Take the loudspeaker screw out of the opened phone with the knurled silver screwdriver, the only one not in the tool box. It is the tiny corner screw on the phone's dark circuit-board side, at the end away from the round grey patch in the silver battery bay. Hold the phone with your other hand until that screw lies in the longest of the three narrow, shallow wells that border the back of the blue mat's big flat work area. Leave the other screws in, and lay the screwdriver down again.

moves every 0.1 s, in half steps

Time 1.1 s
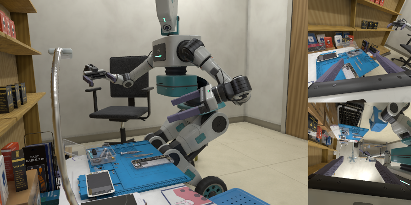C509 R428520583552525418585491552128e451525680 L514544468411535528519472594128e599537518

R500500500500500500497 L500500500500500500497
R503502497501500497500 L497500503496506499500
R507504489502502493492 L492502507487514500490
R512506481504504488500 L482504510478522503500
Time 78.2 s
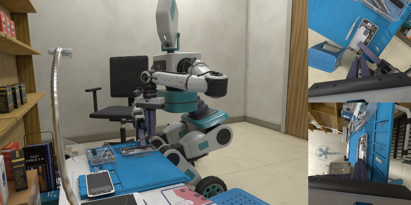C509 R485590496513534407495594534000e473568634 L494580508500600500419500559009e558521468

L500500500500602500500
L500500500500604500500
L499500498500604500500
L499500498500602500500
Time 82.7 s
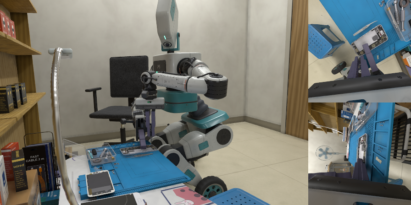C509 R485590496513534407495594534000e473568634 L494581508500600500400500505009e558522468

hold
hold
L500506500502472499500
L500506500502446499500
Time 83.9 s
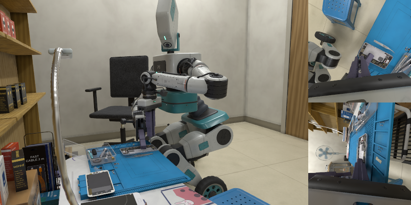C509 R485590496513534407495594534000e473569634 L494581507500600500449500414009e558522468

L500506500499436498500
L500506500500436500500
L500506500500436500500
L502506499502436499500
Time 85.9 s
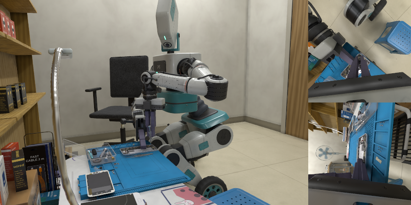C509 R485590496513534407495594534000e473569634 L494581507499600501595501470009e558524468

L500506500499434498500
L500506500499434498500
L502506499500436500500
L502506499500436500500
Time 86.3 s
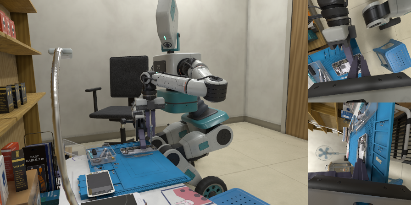C509 R485590496513534407495594534000e473569634 L494581507500600500598500518009e558525469

L502506499500434500500
L500506500500434500500
L500506500500440500500
L500506500500462500500
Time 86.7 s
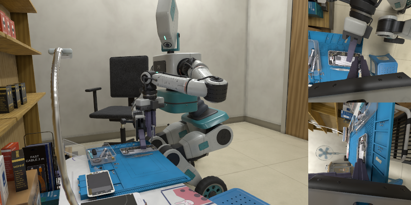C509 R485590496513534407495594534000e473569634 L494581507500600500579500561009e558526469

hold
hold
hold
hold
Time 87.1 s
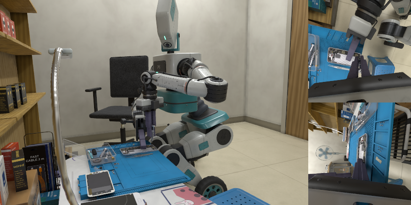C509 R485590496513534407495594534000e473569634 L494581507500600500576500565009e558526469

L500504500
L500502500
L500500500
L500498500
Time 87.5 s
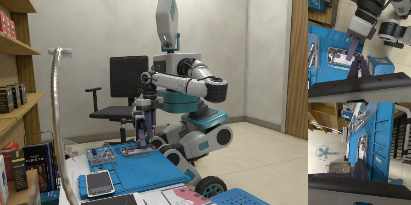C509 R485590496513534407495594534000e473569634 L494581507500600500576500565009e558526469

L500496500
L500496500500506500500
L500498500500544500500
L500498500500586500500
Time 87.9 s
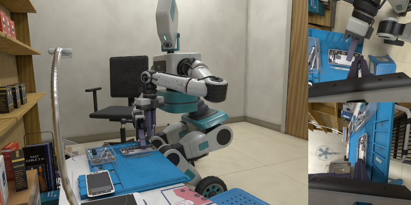C509 R485590496513534407495594534000e473569634 L494580507500600500584500554009e558525469

L499500498500604500500
L499500498500606500500
L500500500500608500500
L500500500500608500500
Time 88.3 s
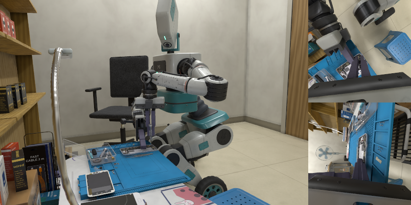C509 R485590496513534407495594534000e473569634 L494580507500600500597500478009e558524468

L500500500500608500500
L500500500500608500500
L500500500500608500500
L498500501500606500500
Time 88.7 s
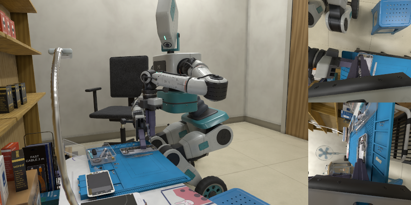C509 R485590496513534407495594534000e473569634 L494580507500600501551501414009e558524468

L498500501500606500500
L500502500500608500500
L502502499500608500500
L500500500501608502500
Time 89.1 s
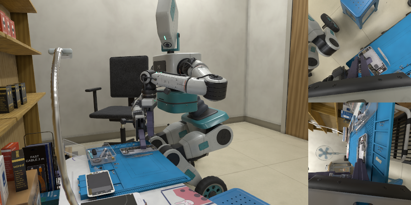C509 R485590496513534407495594534000e473569634 L494580507501600501473501404009e557524468

L500500500501608502500
L500500500498608501500
L500500500498608501500
L501500502500608500500
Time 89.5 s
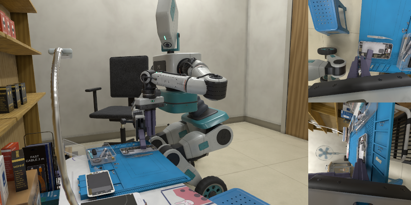C509 R485590496513534407495594534000e473569634 L494580507500600500411500454009e557523468

L501500502500608500500
L500500500500608500500
L500500500501608502500
L500500500503606501500
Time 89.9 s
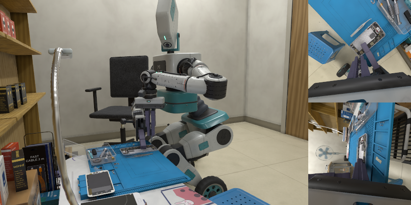C509 R485590496513534407495594534000e473569634 L494580508500600500406500533009e558522468

L502500499500606500500
L499500498500600500500
L499500498500564500500
L500502500
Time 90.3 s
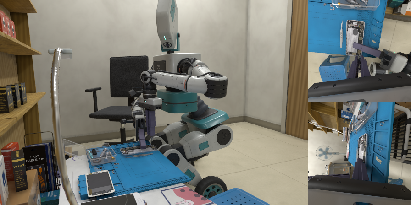C509 R485590496513534407495594534000e473569634 L494580507500600500447500585009e558522468

hold
L500502500500500500500
L500502500
hold
hold
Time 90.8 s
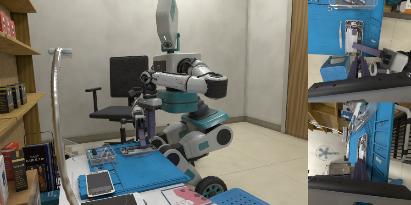C509 R485590496513534407495594534000e473569634 L494580508500600500448500585009e558522468

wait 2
L500502500
hold
L500502500
L500502500
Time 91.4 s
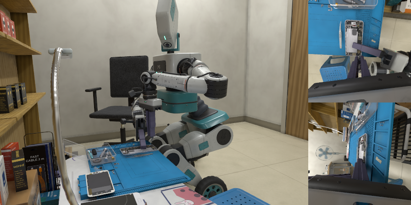C509 R485590496513534407495594534000e473569634 L494581508500600500448500585009e558522468

hold
hold
hold
hold
L499502498
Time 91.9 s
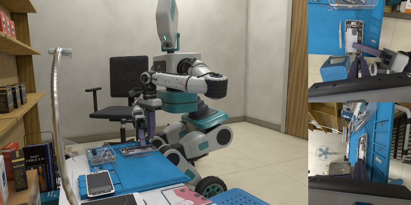C509 R485590496513534407495594534000e473569634 L494581508500600500448500585009e558522468

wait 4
L500504500
hold
hold
hold
L500504500500486500500
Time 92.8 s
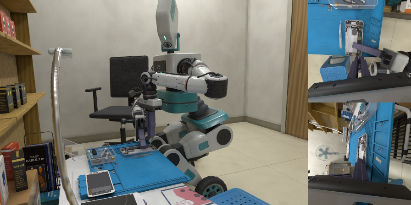C509 R485590496513534407495594534000e473569634 L494581508500600500448500585009e558522468

L500504500500472500500
L500504500500466500500
L500504500500466500500
L500504500500466500500
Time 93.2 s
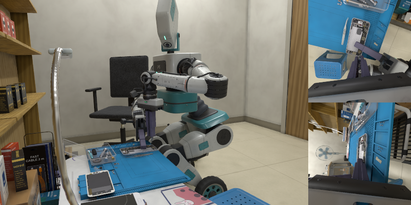C509 R485590496513534407495594534000e473569634 L494581508500600501430500571009e558522468

L500504500500466500500
L500504500500466500500
L500504500500466500500
L500504500500466500500
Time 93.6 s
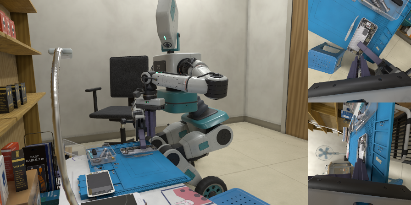C509 R485590496513534407495594534000e473569634 L494581508500600501414499551009e558522468

L500504500500466500500
L500504500499466498500
L500504500499466498500
L499504498500464500500e502494499
